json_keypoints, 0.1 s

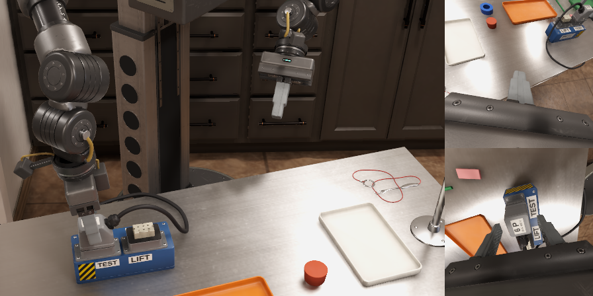R 353 -728 123, 7 10 -99, -76 65 2, 66. L 456 -283 162, 26 -72 -64, -94 -34 0, 0. Camera 1022 -1336 927, -45 67 -59, 82 57 3
{"right": {"points": [345.2, -740.2, 242.0, 385.7, -755.6, 122.2, 320.8, -699.8, 123.6]}, "left": {"points": [424.7, -196.7, 239.3, 446.3, -286.6, 162.2, 465.1, -279.8, 162.1]}}

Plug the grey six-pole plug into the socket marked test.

{"right": {"points": [345.7, -740.3, 287.1, 386.0, -755.9, 167.3, 321.1, -700.1, 168.8]}, "left": {"points": [424.4, -196.3, 239.6, 446.0, -286.2, 162.5, 464.8, -279.4, 162.4]}}
